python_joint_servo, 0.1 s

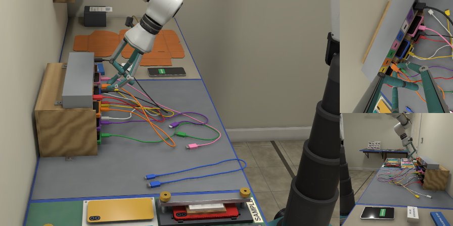R joints 85 50 -97 95 -127 72 78, 655 -287 1033, 48 -23 -85, -77 34 -53, 39, tips 0 53 154, 12 2 199, -13 2 198. Torso joints 519. Base. Camera 1068 762 1596, -44 -74 -50, -87 48 5
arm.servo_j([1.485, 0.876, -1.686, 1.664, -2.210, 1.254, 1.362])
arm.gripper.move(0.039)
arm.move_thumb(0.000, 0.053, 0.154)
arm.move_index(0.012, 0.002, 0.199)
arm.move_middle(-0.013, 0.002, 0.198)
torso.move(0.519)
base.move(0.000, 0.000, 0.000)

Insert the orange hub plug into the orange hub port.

arm.servo_j([1.482, 0.873, -1.683, 1.644, -2.198, 1.238, 1.336])
arm.gripper.move(0.024)
arm.move_index(-0.006, 0.000, 0.193)
arm.move_middle(0.005, 0.001, 0.192)
